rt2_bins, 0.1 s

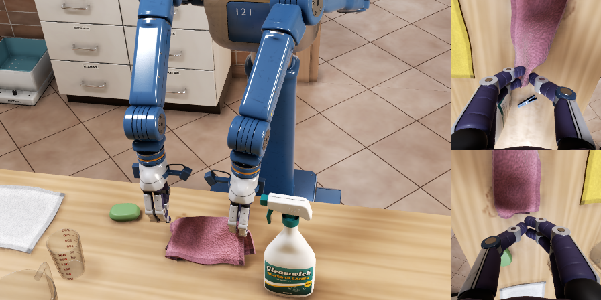R 678 -140 94, 14 8 -99, 99 -1 14, 0, tips 0 -6 146, 12 6 147, -12 6 147. L 682 36 93, 12 -9 -99, -99 0 -12, 6, tips 0 12 145, 12 -8 147, -12 -14 146. Camera 1586 227 1113, -73 -17 -66, -19 98 -5

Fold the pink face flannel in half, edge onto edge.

0 128 128 128 128 128 128 255 128 130 127 128 126 127 128 126 127 128 128 128 128 128 128 255 128 128 128 128 128 128 128 128 128
